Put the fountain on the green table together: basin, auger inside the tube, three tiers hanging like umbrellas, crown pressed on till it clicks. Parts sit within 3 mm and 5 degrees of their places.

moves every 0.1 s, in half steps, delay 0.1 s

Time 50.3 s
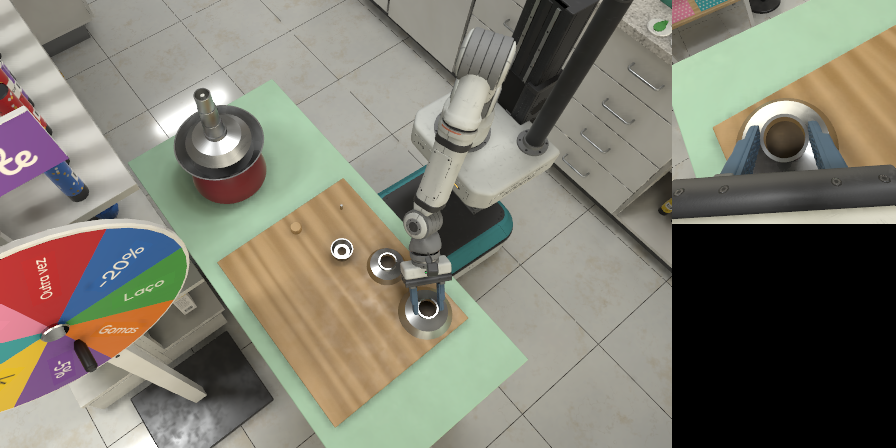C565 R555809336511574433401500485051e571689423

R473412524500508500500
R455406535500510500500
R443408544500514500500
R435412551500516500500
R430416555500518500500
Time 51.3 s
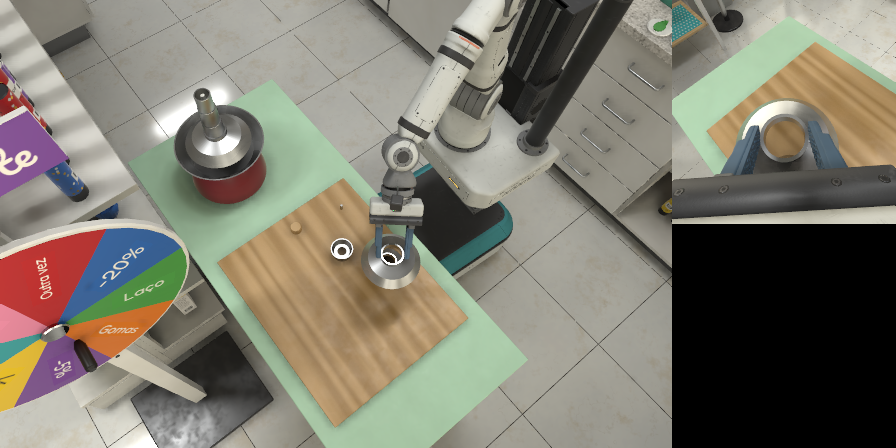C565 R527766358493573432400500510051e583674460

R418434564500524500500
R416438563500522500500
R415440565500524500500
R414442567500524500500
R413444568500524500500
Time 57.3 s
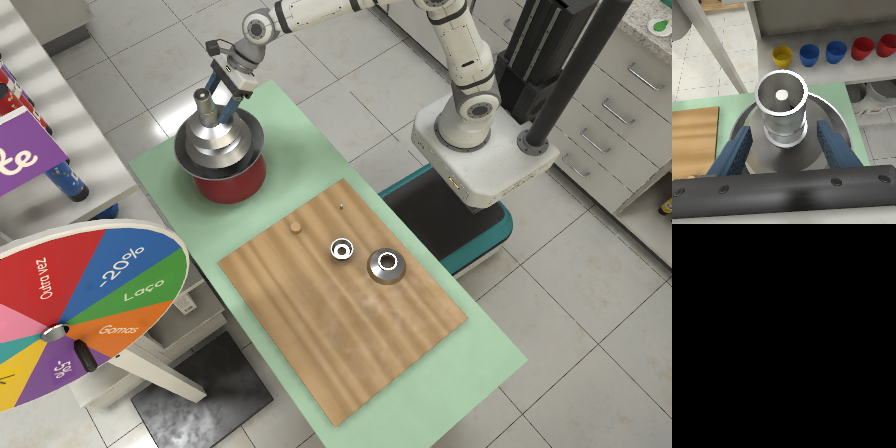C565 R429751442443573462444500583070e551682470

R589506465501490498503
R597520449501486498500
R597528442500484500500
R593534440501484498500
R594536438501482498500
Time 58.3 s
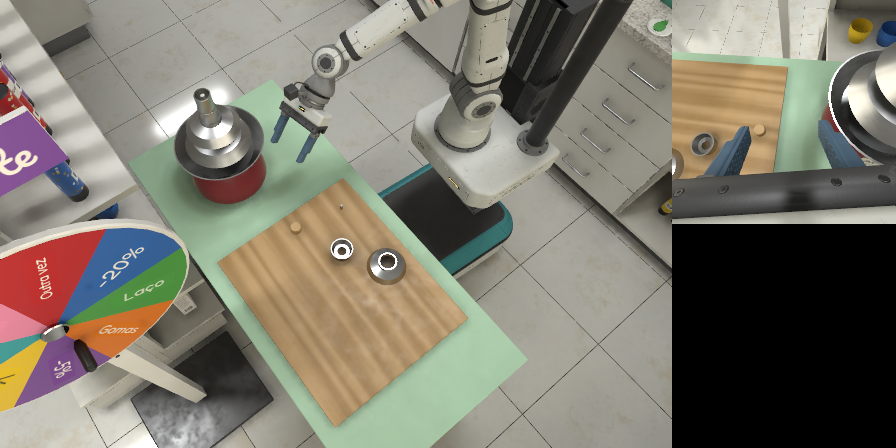C565 R475764416456574449424500564073e579674468

R588546433500476500500
R588548433501476498500
R587548432501474498500
R587546432499474497500
R587548432499474497500
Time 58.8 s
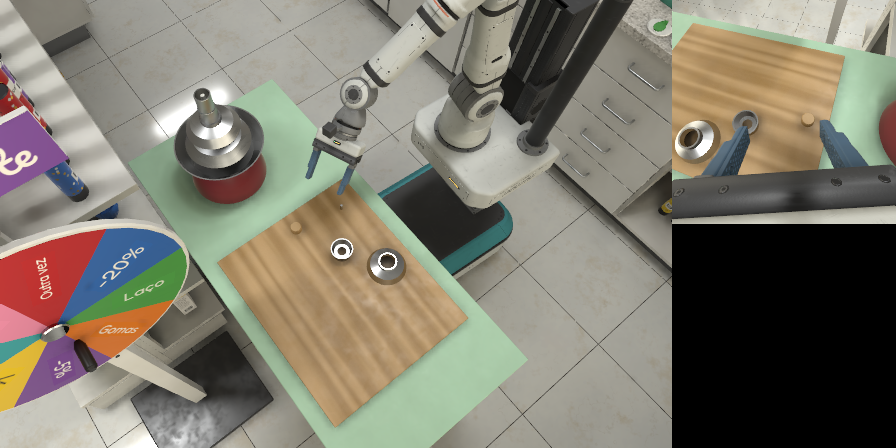C565 R495775401467575443413499549076e581674467

R587550432501474498500
R586550433500472500500
R584550432500472500500
R584550432500472500500
R578550434501474498500
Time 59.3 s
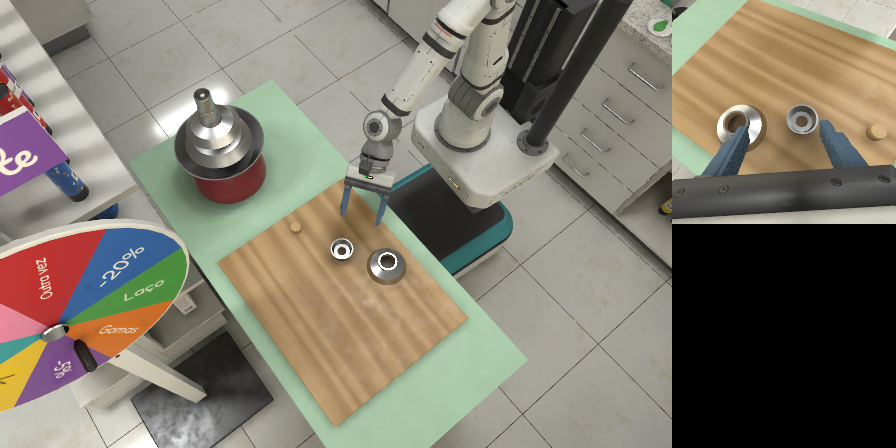C565 R519789383482575437403499526076e577675458

R572548442499476497500
R552540456498482499500
R534530469498488499500
R516516484
hold
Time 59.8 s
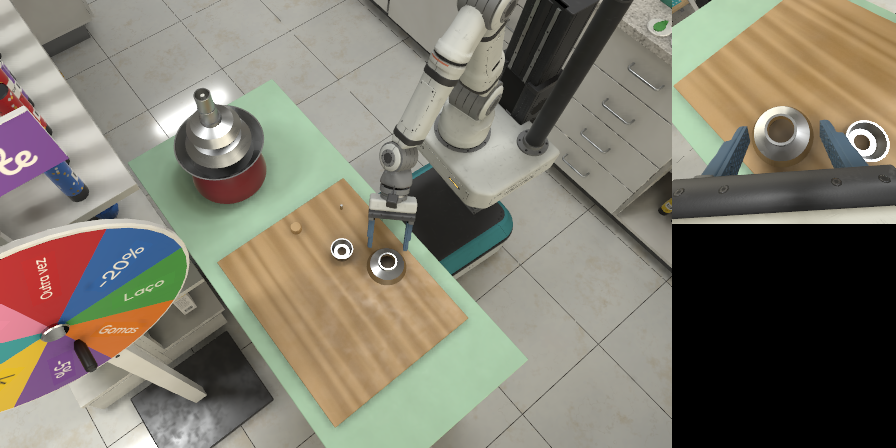C565 R532798372493576435401500511076e573678450

R500500500500500500500
hold
hold
R499516493
R498534487500500500492
R498546483
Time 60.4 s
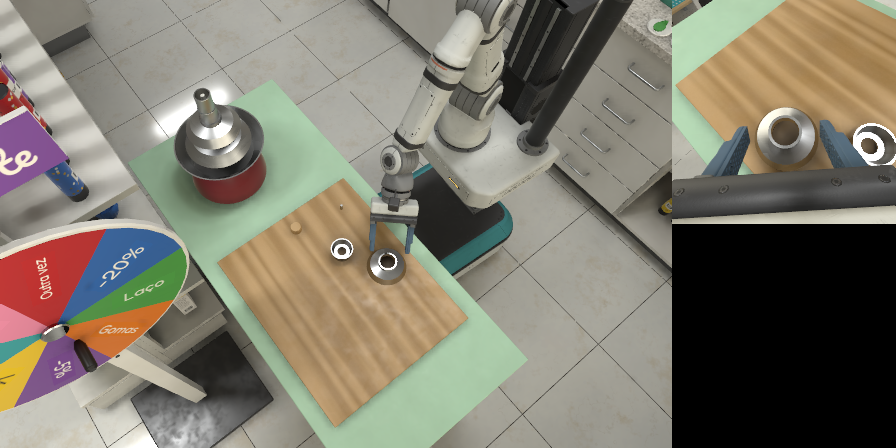C565 R533800371493576435401500510076e572678448

R498544483500500500487
R500536488
R499526493
R499512497
hold
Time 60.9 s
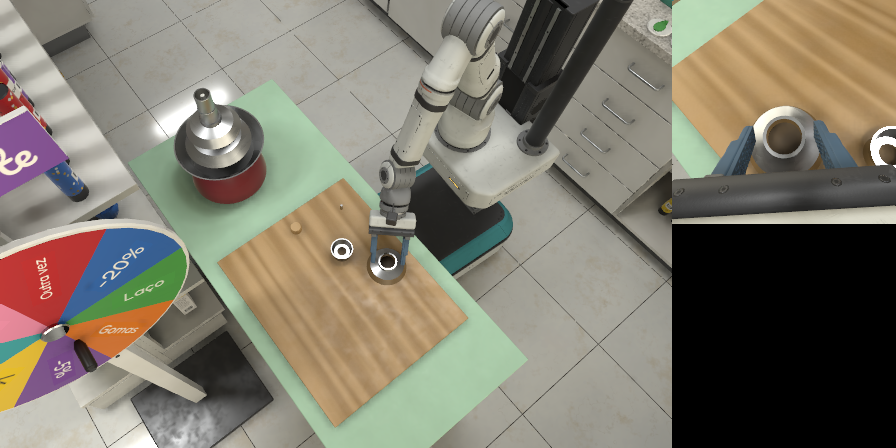C565 R533810367494576435401500510063e565683439

R500500500
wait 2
R500502500500500500470
hold
R501502498
hold
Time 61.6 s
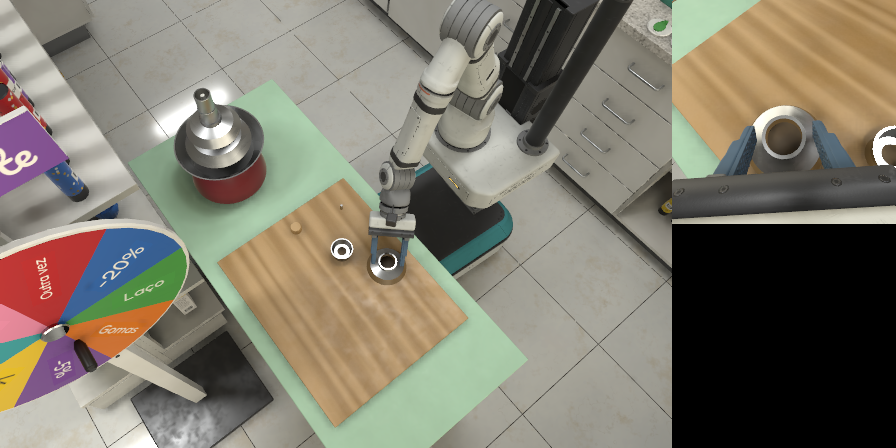C565 R533810367494576435401500510056e565683438

hold
hold
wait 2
R499476502
R495448504500502500500
R483418514500504500500
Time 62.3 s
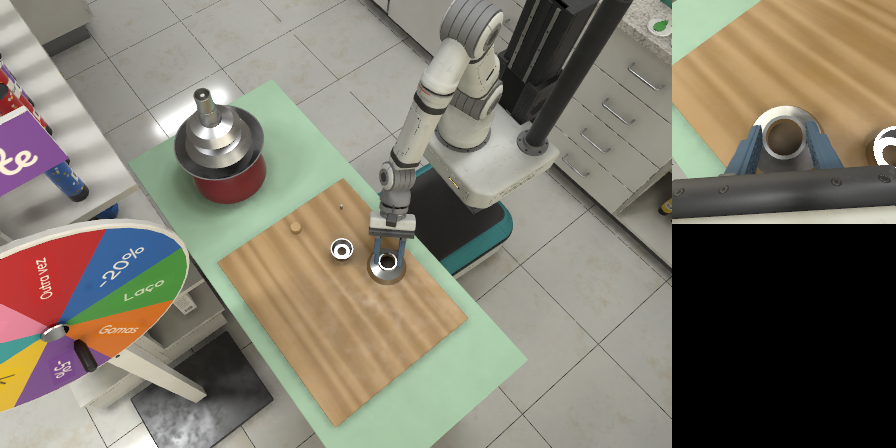C565 R533809367494576435401500510046e565683439

R469402522500508500500
R456394530500512500500
R451394534500514500500
R444398538500516500500
R441402540502516501500
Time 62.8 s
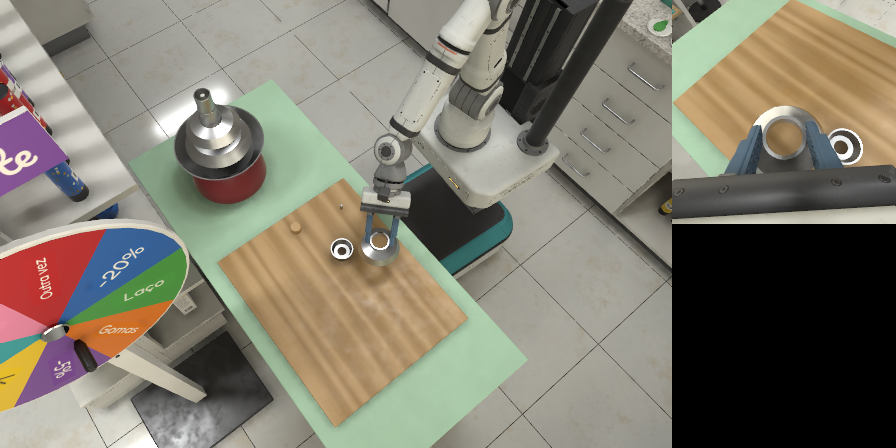C565 R525786372488575435402500518046e578675457

R437404543502518501500
R434406543500520500500
R431408546500520500500
R428412547500520500500
R426414550502520501500
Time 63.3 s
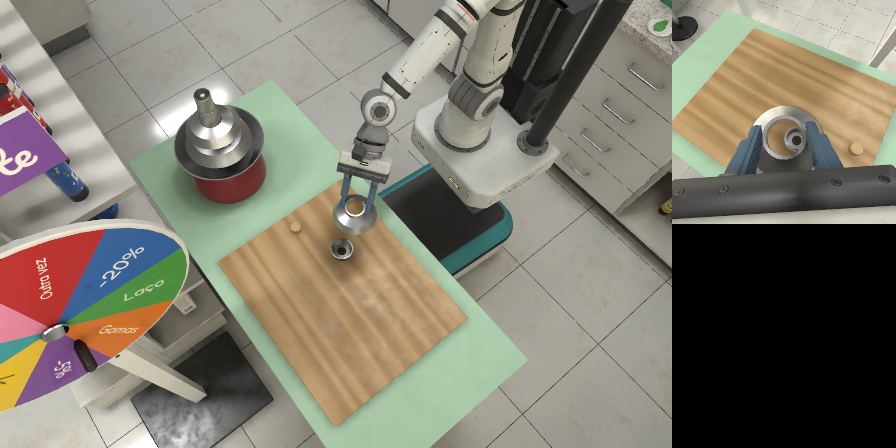C565 R509762383478575438406500533046e587673468

R423418551500520500500
R422422553500522500500
R418426555500522500500
R416428556502522501500
R413432557500520500500
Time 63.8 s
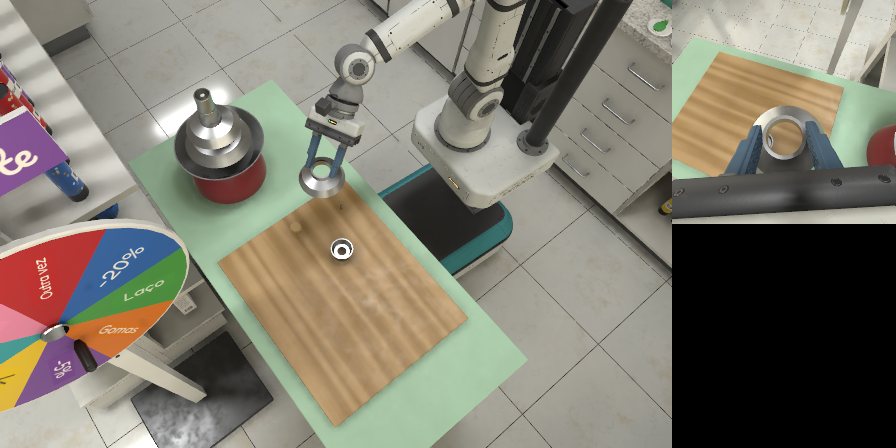C565 R487740397467575443414500551046e587673469

R412438558500520500500
R410444562500522500500
R406450564501522503500
R404456565501520503500
R401464566499520502500
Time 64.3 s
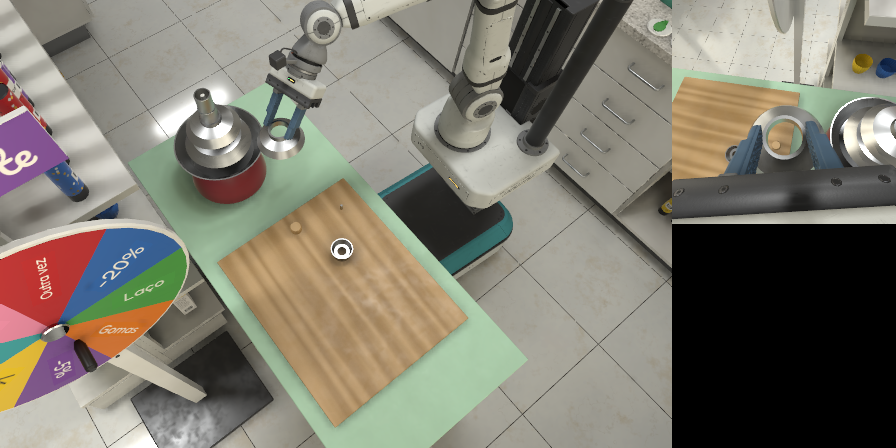C565 R467726411458576449423500564046e580674468

R400472568500520500500
R399484569500520500500
R399494569500518500500
R400508568499518502500
R405520566501516503500
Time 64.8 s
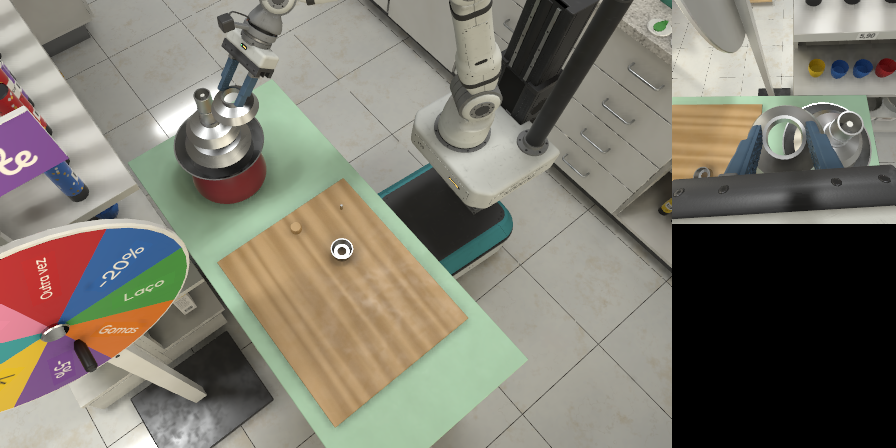C565 R439720429450576457436501576046e559679468

R421532554501514503500
R440540542502510501500
R464540523
R485534510500502500500
R496520503
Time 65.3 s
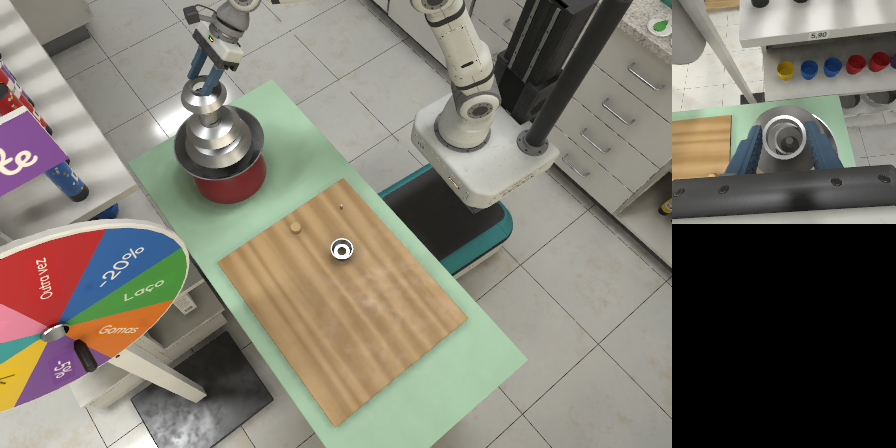C565 R424728440446576462442500582046e548684469

hold
hold
hold
R503498499
R503500499
R501504498
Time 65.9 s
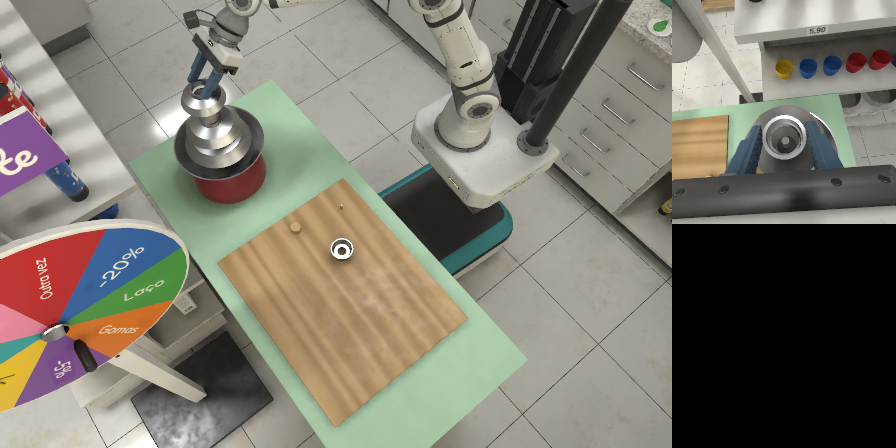C565 R423731440446575462443500582046e548684469

R500508500
R500512500
R500520500
R500532500
R500540500
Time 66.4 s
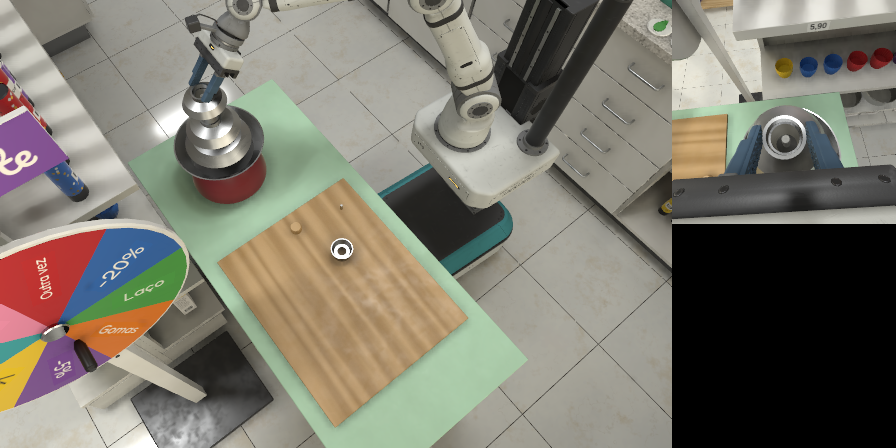C565 R423734440446575462443500582046e548684469

R502544501
R502538501
R500530500
R500516500
hold
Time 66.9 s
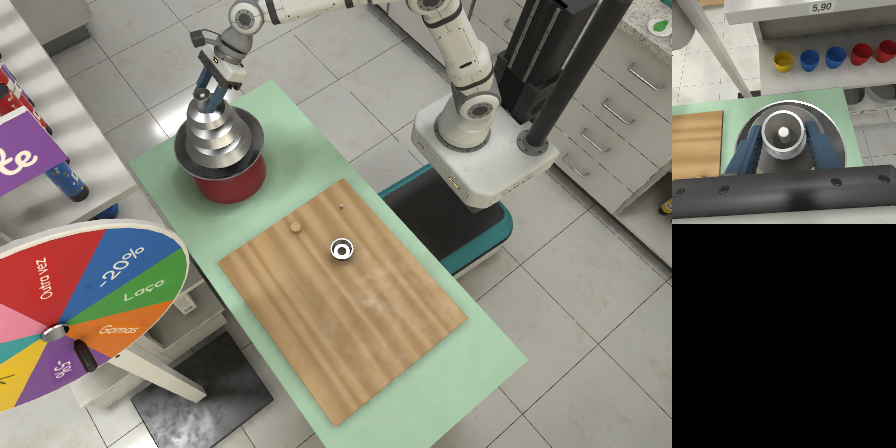C565 R423744440446575462443500582046e547684469

hold
hold
R500500500500500500519
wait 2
R500498500
hold
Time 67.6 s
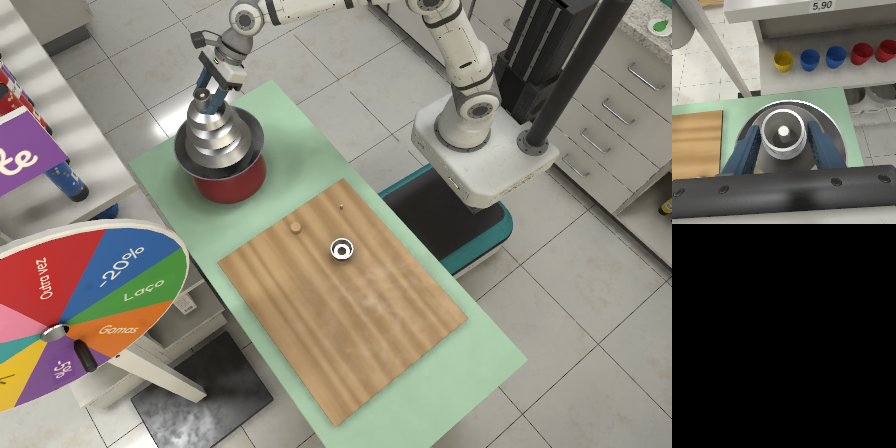C565 R423744440446575462443500582055e547684469

hold
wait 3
R513482510
R530466517500502500503
R547460515
R556474502500500500505
